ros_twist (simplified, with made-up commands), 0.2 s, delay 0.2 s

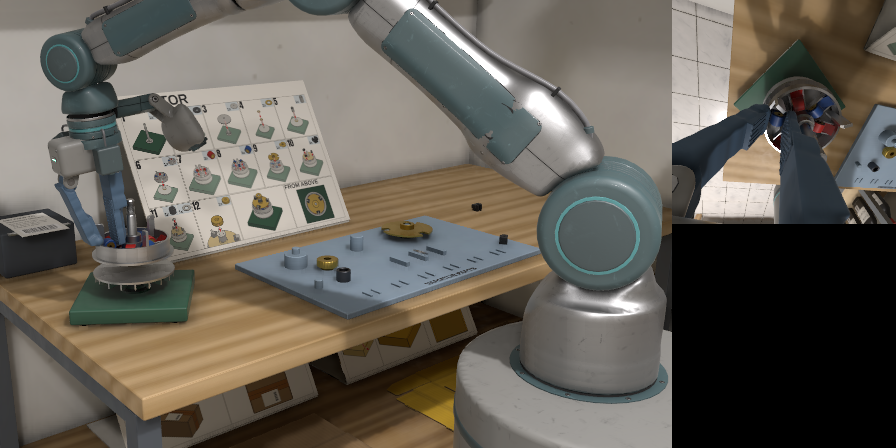R 630 270 112, -2 -11 -99, -9 -99 11, 19. Base. Camera -404 795 460, 71 -65 -28, -68 -74 1

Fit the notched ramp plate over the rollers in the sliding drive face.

twist: {linear: {x: -0.008, y: -0.087, z: 0.201}, angular: {x: -0.02, y: 0.01, z: -0.11}}
gripper: {position: 0.019}
cmd_vel: {linear: {x: 0.000, y: 0.000}, angular: {z: 0.00}}
